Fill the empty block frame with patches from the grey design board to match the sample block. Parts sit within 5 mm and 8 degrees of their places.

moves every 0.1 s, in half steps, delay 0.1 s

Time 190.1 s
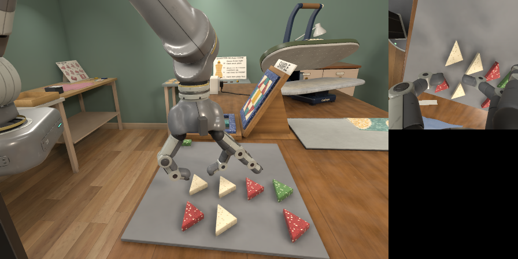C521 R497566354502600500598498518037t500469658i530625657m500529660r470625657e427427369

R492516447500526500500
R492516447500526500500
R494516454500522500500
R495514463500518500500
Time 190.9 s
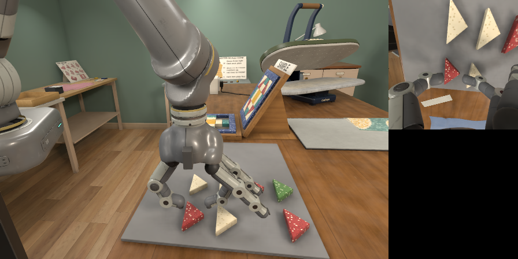C521 R495571340501600500600499492037t500469658i530625657m500529660r470625657e431430365

hold
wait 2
R501506498500502500500
R501514498500504500500
R501518498
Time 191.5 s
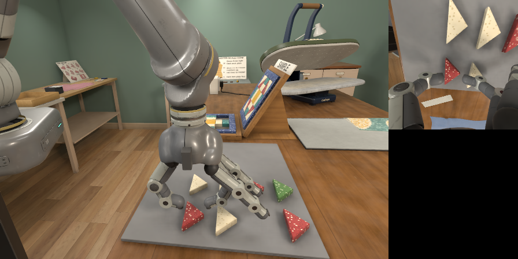C521 R494572339501600500600499491037t500469658i530625657m500529660r470625657e432431364

R499516497500502500500
R498512499
R500506500
R500502500
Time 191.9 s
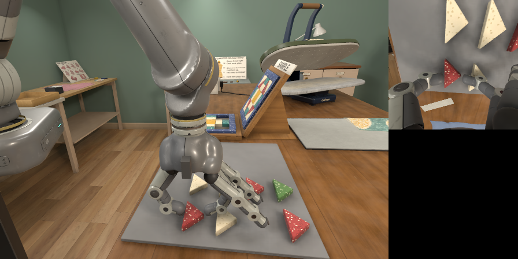C521 R494576339501600500599499489037t500469658i530625657m500529660r470625657e434432364

hold
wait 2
Rt500505500m500495500
hold
Rm500495500
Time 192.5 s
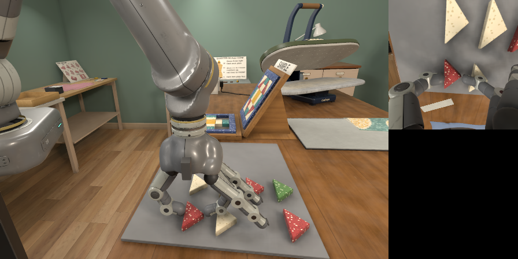C521 R494576339501600500599499489031t500472658i530625657m500526660r470625657e434432364

Rt500500499m500499500
Ri500498502m500497499r500498502
Rt500501499i500494505m500496498r500493506
Rt500502499i500493506m500495498r500493506
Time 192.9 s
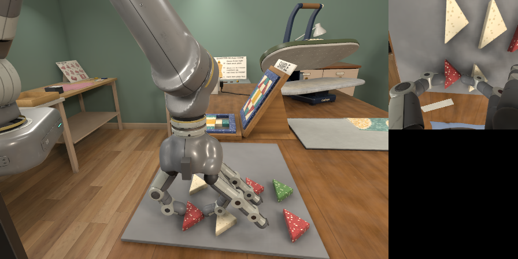C521 R494576339501600500599499489031t500471658i530623658m500525660r470623659e434432364

R500498500i500493506r500492506
R500492500i500492506r500492506
R500484500r500492506
R499474502i500496503r500492505
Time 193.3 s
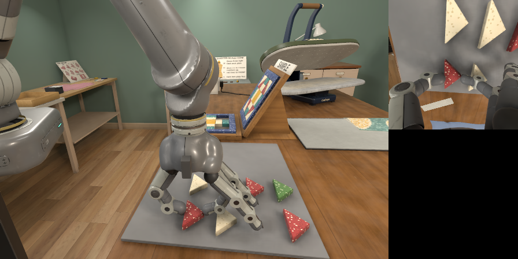C521 R495574339502600500599498489031t500471658i530613666m500525660r470613666e433431364

R500466506500498500500i500496503r500494504
R503462516500492500500
R506462529500484500500i500498501r500497502
R510470541500478500500
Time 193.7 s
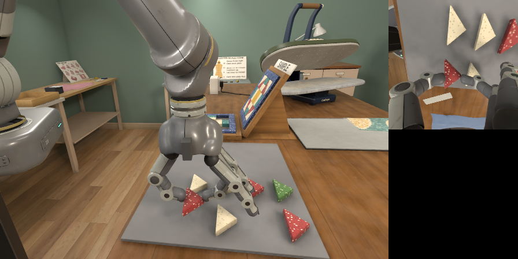C521 R495566343502600500600498496031t500471658i530610669m500525660r470607670e427427366

R511484552500472500500
R512494562500466500500i500497501
R512498567500464500500
R514500567500464500500i500496502
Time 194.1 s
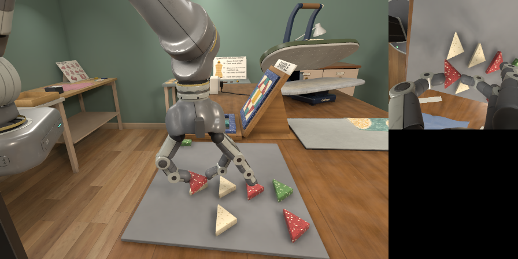C521 R498564356502600500598498520031t500471658i530607670m500525660r470606671e426427370

R514500567500462500500
R512500567500462500500
R512500569500464500500
R512500567500464500500
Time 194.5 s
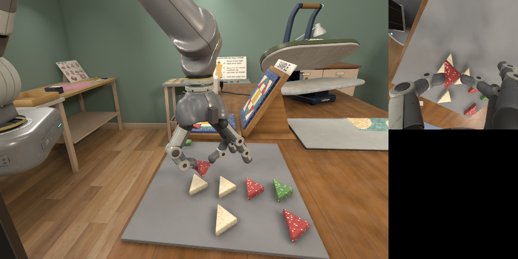C521 R501564371502600500588498547031t500471658i530606670m500525660r470606671e427427373

R514500569502462501500
R514500567502462501500
R514500567500464500500
R514500567501464498500
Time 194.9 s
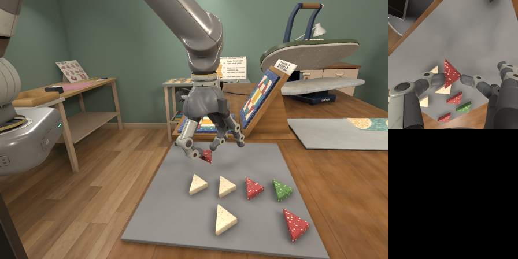C521 R504564386501600501571499571031t500471658i530606671m500525660r470606671e430429376

R514498567501462498500
R512500567500462500500
R512500567500464500500
R514500569500464500500
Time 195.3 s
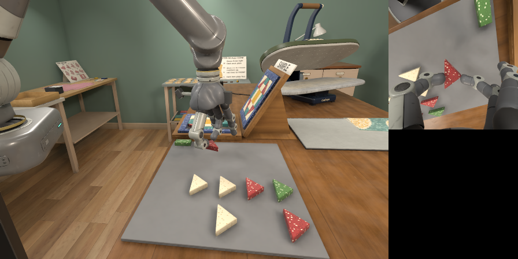C521 R507564401501600501547498588031t500471658i530605671m500525660r470606671e433431380

R514500567500464500500
R514500567503464499500
R514500567503462499500
R512498567500462500500
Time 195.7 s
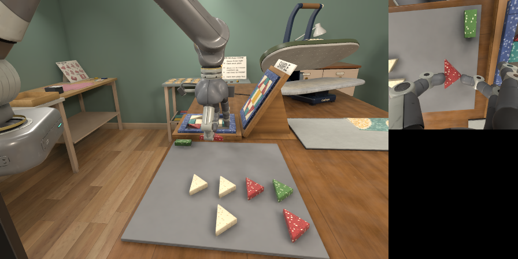C521 R510564416501600502520498598031t500471658i530605671m500525660r470606671e437435384

R512500567500464500500
R514500569501464498500
R512500567501464498500
R512500567500462500500
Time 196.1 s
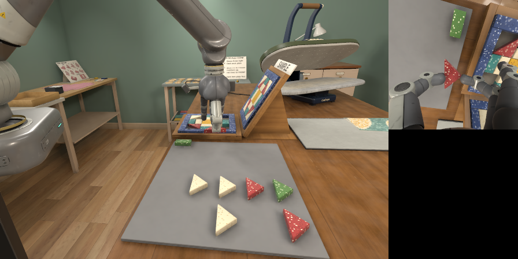C521 R513563429501600502495498600031t500471658i530605671m500525660r470606671e441438388

R514500567500462500500
R514502567500464500500
R512506569501464498500
R512512567501464498500
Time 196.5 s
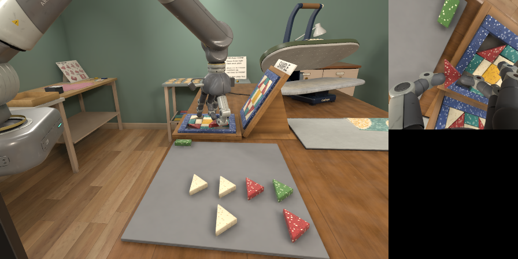C521 R516564446500600501464499593031t500471658i530605671m500525660r470606671e447446395

R512516561500466500500
R511518552500472500500
R510516543503478499500
R506512529503484499500
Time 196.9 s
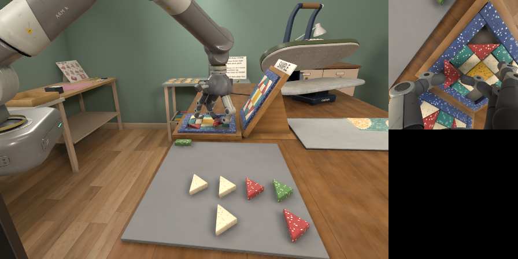C521 R519568458499600501444498583031t500471658i530605671m500525660r470606671e452453400

R503506518501490498500
R501504509500494500500
hold
hold
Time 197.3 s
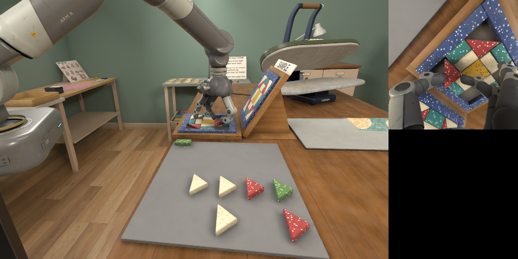C521 R519569461499600501439498579031t500471658i530605671m500525660r470606671e453455402

hold
hold
hold
R500502500i500501500m500496499r500501499
R500506500500502500500t500501500i500503499m500497499r500503498
